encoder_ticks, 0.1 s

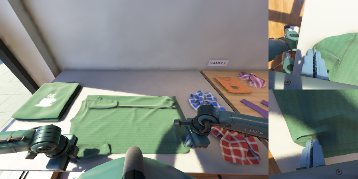R joints 59 67 -88 125 -112 77 -29, 315 -261 817, -6 0 -100, 100 -1 -6, 3. L joints 73 73 -112 139 56 -70 -17, 248 261 816, 0 0 -100, 100 0 0, 4. Torso joints 401. Base. Head 0 41. Camera 113 0 1337, 75 0 -66, 0 -100 0
2724,2808,1048,3470,770,2929,1718,3,2881,2882,769,3629,2686,1251,1853,4,401,0,0,2048,2047,2519

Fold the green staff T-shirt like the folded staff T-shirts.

2724,2807,1047,3470,770,2929,1718,5,2878,2883,766,3628,2680,1254,1853,0,401,0,0,2048,2047,2519
